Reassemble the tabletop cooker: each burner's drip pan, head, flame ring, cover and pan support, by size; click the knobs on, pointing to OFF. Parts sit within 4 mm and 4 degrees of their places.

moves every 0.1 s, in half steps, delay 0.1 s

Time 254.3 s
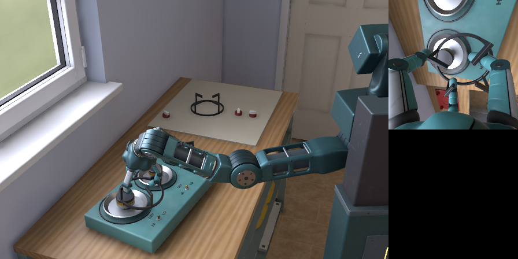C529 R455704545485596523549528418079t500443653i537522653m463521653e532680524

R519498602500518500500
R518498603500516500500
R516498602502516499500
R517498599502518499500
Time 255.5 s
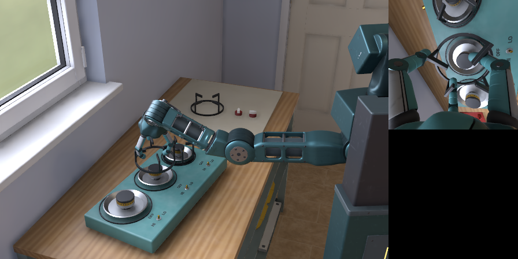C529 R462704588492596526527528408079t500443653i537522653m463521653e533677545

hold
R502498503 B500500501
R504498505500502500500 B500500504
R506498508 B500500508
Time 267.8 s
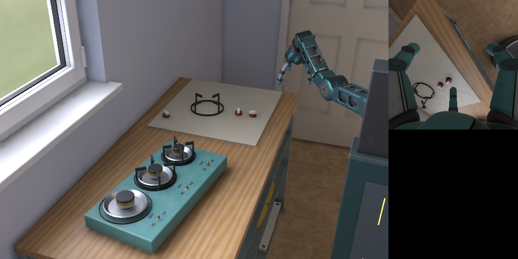C529 R601703741498598517512517402140t500422653i567539652m432539652e627679662

B567505579
B565505578
B562505575
B560505571
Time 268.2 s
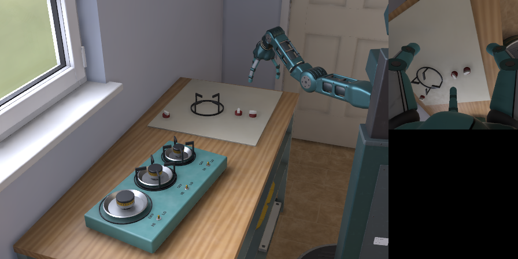C529 R566703751493598516535517408140t500422653i567539652m432539652e610679680

B557504565
R500500500 B552504560
R501500502 B546503555
B542503548
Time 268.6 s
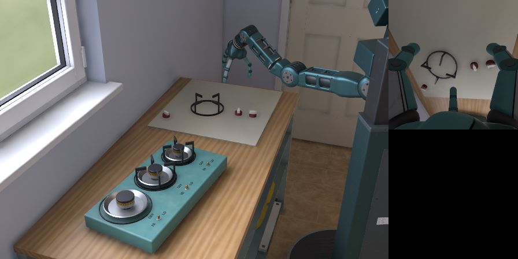C529 R536703752490599514553517417140t500422653i567539652m432539652e594679692

B536502541
B529502534
R503498500 B522502525
B515501516
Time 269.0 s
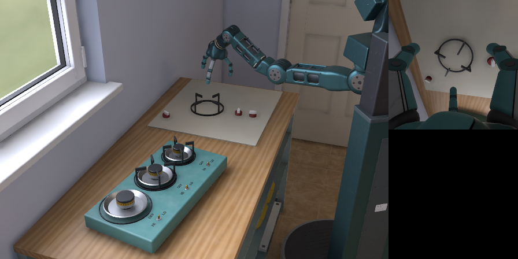C529 R517703750489599513563517425140t500422653i567539652m432539652e584679697

R504498499 B508501507
hold
hold
hold
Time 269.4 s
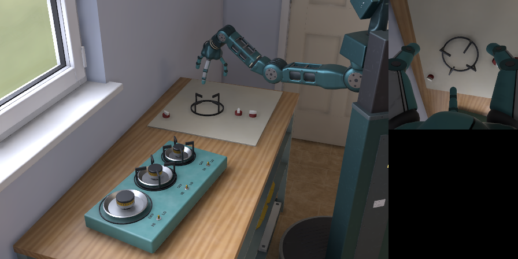C529 R515703751488598513565517426140t500422653i567539652m432539652e583679699

hold
hold
hold
hold
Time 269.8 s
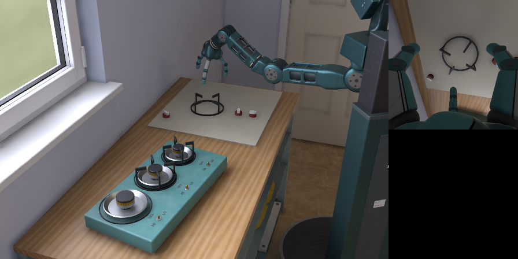C529 R515703751488598513565517426140t500422653i567539652m432539652e583679698

hold
hold
hold
R495520494 B500500500
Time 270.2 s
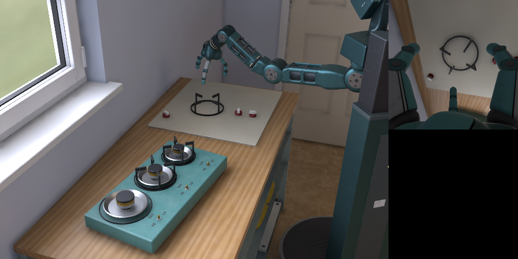C529 R515703750488598513565517426140t500422653i567539652m432539652e583679698

R488544484500498500500
R482570476500496500500
R480588472500496500500
R481594484
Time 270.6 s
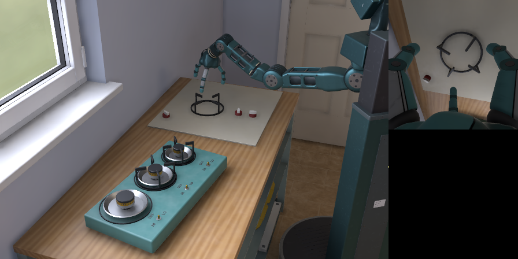C529 R511717745488598513567517427140t500422653i567539652m432539652e583688695

R487590502
R493570507
R496544508
R498522504
